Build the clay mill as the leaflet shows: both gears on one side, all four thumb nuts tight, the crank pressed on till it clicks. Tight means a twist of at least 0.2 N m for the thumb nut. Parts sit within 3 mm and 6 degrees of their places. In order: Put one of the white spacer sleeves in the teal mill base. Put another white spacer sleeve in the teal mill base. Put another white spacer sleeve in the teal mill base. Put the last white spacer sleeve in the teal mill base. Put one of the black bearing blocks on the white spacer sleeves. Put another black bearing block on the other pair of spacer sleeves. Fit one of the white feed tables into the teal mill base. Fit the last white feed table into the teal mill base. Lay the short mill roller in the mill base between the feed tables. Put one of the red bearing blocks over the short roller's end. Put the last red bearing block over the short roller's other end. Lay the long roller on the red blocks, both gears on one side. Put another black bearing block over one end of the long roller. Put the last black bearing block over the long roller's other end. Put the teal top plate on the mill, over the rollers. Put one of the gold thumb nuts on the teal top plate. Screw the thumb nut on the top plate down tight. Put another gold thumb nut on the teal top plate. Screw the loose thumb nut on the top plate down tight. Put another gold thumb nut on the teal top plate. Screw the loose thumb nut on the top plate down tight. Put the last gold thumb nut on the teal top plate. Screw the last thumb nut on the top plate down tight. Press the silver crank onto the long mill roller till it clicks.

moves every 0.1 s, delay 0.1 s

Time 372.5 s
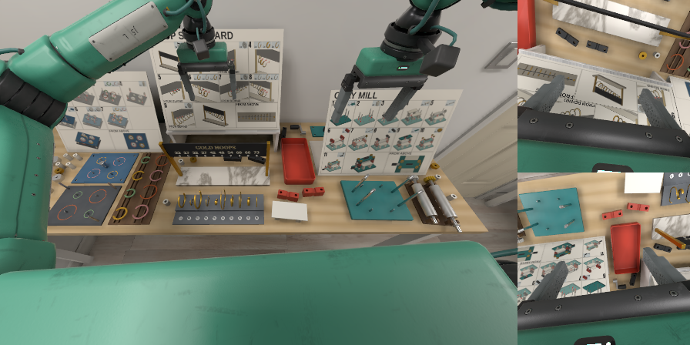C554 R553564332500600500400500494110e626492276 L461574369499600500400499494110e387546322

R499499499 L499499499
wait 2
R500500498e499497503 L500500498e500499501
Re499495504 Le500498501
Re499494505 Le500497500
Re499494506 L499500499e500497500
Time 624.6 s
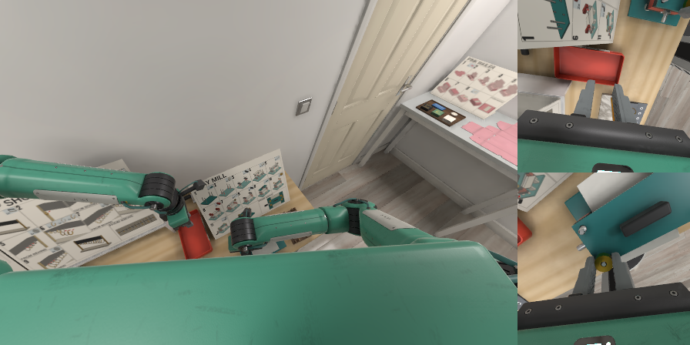C554 R484684288500600500600500490024e576635301 L434650304501600501546500411026e351557289

hold
hold
hold
R502498499500501500514
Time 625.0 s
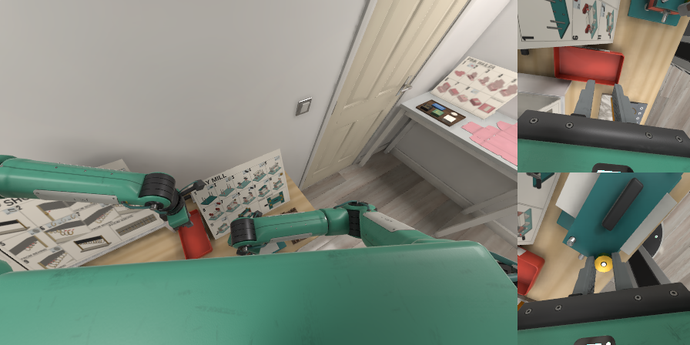C554 R484684288500600500595500470024e576636300 L434650304501600501546500411026e351557289

R502498499500501500512
hold
hold
R501500499500487500500
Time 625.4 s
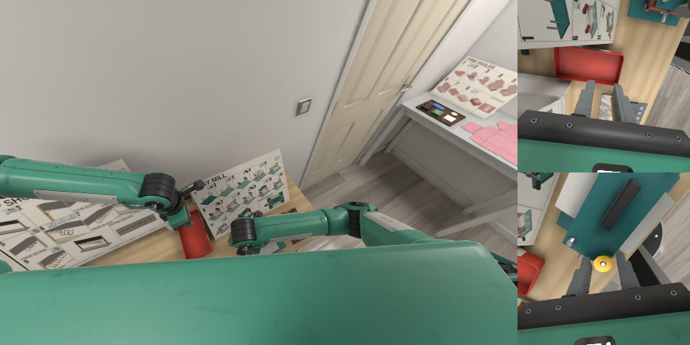C554 R484684288500600500595500469036e576636300 L434650304501600501546500411026e350557289

R501500499500464500500
R501499500500448500500
R501499500500442500500e491469536
R501499499500442500500
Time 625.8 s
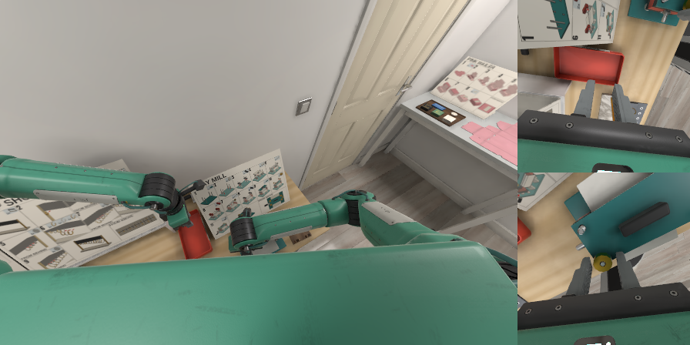C554 R484684288500600500594500534036e574626311 L434650304501600501546500411026e350557289

R501499499500442500500
R501499498499442500500
R502499499499442500500
R501499499500442500500e484466525
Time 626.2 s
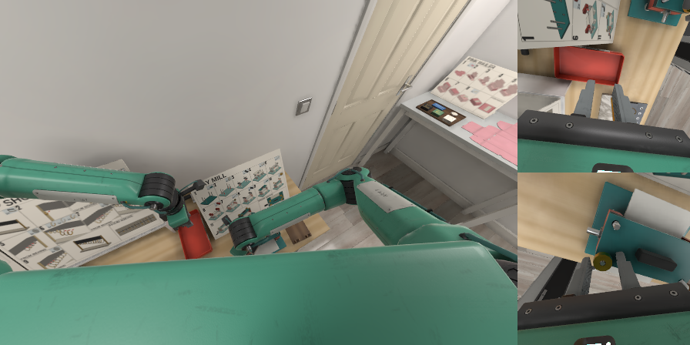C554 R484684288500600500526500597036e569614323 L434650304501600501546500411026e350557289

R501499499500442500500
R501499499499442500500
R501499499499442500500
R501499500500442500500
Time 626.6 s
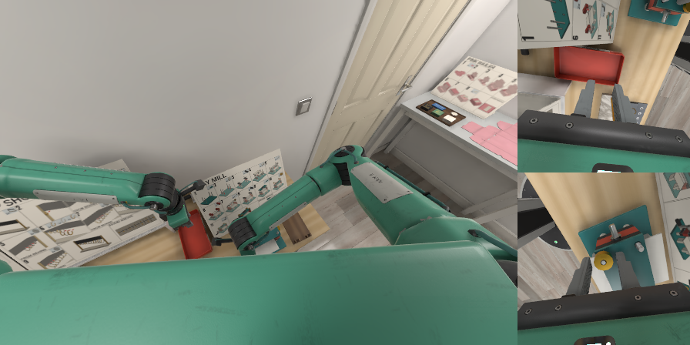C554 R484684287500600500444500583036e561600331 L434650304501600501546500411026e351557289

R502499499500442500500e477465515
R501499499499442500500
R501499499499442500500
R501499499500442500500
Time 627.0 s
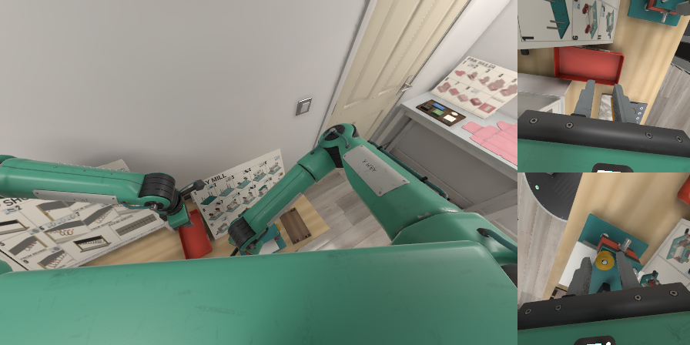C554 R484684288500600500403500523036e551586337 L434650304501600501546500411026e351557289

R501499499500442500500
R501499499499442500500e480476503
R501499500499442500500e493490501
R502499499500442500500e497496500
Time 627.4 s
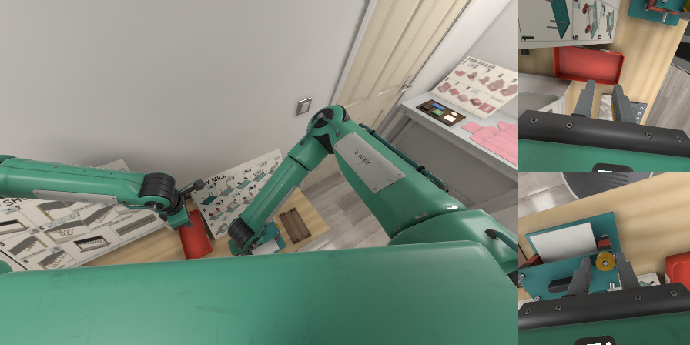C554 R485684288500600500426499433036e544577338 L434650304501600501546500411026e351557289

R502499499500442500500e497497500
R501499499500454500464e499499500
R501499499500477500500
hold
